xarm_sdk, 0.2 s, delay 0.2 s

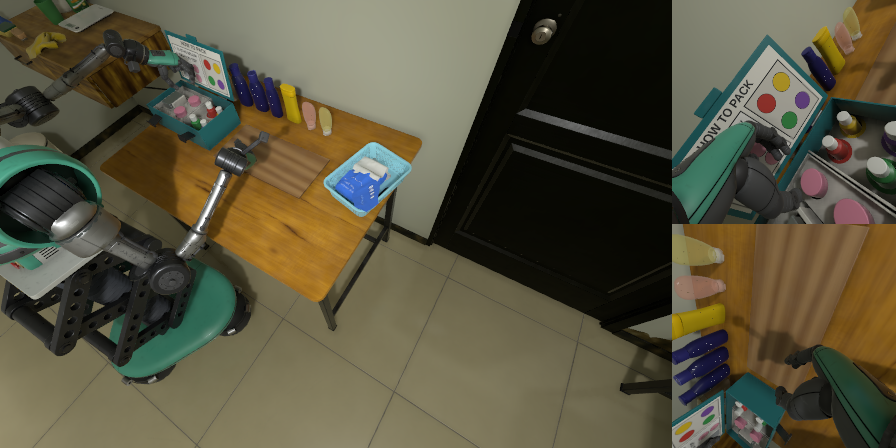R 512 -255 855, 54 84 -7, 20 -21 -96, 43, tips 18 50 120, 21 107 124, 4 110 125, -10 40 66, -22 39 59. L 663 105 870, 14 1 -99, -83 54 -11, 45, tips 15 -17 124, 24 -77 125, 7 -77 125, -10 -41 63, -22 -39 56. Base. Camera 47 -903 1528, 43 30 -86, 47 -88 -7
right.set_servo_cartesian([512.1, -254.6, 855.0, -94.2, -16.5, -31.7])
right.set_gripper_position(384)
right.move_thumb(17.6, 50.1, 120.3)
right.move_index(21.1, 106.7, 123.8)
right.move_middle(4.4, 110.1, 125.3)
right.move_ring(-9.6, 40.3, 65.9)
right.move_little(-21.6, 39.4, 59.2)
left.set_servo_cartesian([662.8, 104.8, 869.8, -173.6, 5.0, -122.5])
left.set_gripper_position(401)
left.move_thumb(15.0, -16.6, 124.3)
left.move_index(23.9, -76.7, 125.1)
left.move_middle(6.6, -77.1, 124.7)
left.move_ring(-10.3, -40.8, 62.7)
left.move_little(-21.5, -39.2, 56.3)
base.move(0.0, 0.0, 0.0)

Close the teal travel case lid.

right.set_servo_cartesian([512.1, -254.8, 855.0, -94.2, -16.5, -31.7])
right.set_gripper_position(383)
right.move_thumb(17.7, 50.1, 120.3)
right.move_index(21.2, 108.7, 123.5)
right.move_ring(-9.6, 40.3, 65.8)
right.move_little(-21.5, 39.3, 59.2)
left.set_servo_cartesian([655.6, 100.5, 915.1, -170.4, 3.5, -115.5])
left.move_thumb(14.8, -16.6, 123.8)
left.move_index(23.9, -77.4, 125.1)
left.move_middle(6.6, -77.0, 124.7)
left.move_ring(-10.3, -40.9, 64.6)
left.move_little(-21.6, -39.4, 59.5)
